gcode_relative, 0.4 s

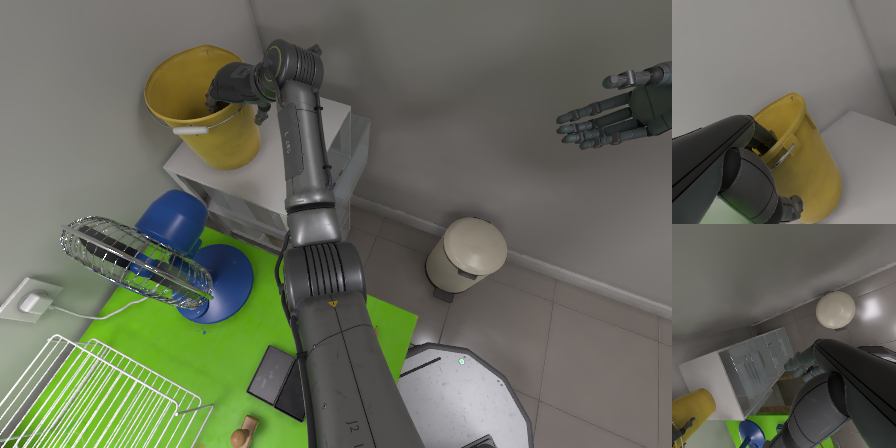R 546 -286 1143, 31 93 -20, 21 -27 -94, 114, tips 18 -13 147, 25 124 148, 5 125 149, -15 125 145, -33 123 122. L 885 258 1037, 22 19 -96, -75 -60 -29, 45, tips 18 -24 148, 25 -87 149, 5 -87 149, -15 -87 145, -33 -90 130. Camera 323 241 1542, 40 -12 -91, -37 -93 -4

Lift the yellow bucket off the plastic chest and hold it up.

T2 G91 G1 X0.6 Y0.1 Z-2.4 A-0.1 B-0.2 C0.0 S43.5
T2 M100 (index) 0.0 2.3 0.0
T2 M100 (middle) 0.0 0.9 0.0
T2 M100 (ring) 0.1 1.5 0.0
